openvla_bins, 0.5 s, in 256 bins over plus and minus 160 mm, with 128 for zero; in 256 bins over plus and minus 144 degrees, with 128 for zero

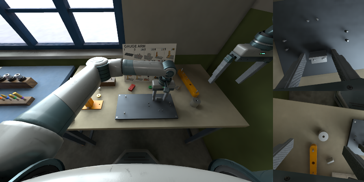R 440 -52 449, 0 64 77, -100 0 0, 128. L 160 57 658, 0 64 77, -100 1 -1, 66. Base. Head 0 50. Camera 564, 0 -64 -77

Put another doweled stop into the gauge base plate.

128 128 128 128 128 128 255 128 102 97 128 129 129 131 128 128 128 128 128
